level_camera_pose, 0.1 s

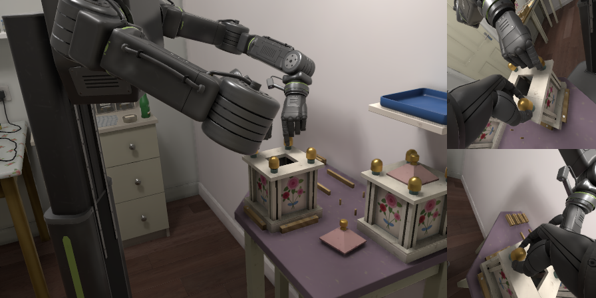R 53 377 929, -1 100 -1, 61 1 79, 12, tips 11 22 104, 13 58 105, 6 36 61, -8 34 53, -18 33 48. L 151 377 972, 0 100 1, 29 -1 96, 12, tips 14 -23 104, 13 -59 105, 5 -36 57, -8 -33 51, -18 -33 46. Base. Camera 555, -2 37 93, 100 6 0
R513594482499600499561501579012t500500500i500500500m500500500r500500500l500500500 L538594493500600501529499596012t500500500i500500500m500500500r500500500l500500500 B500500500

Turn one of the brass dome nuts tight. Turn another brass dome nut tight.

R513594482499600499508501600014t501499500i500501500r499500500 L537594493500600501473499596010t500499500i500501500m500500501
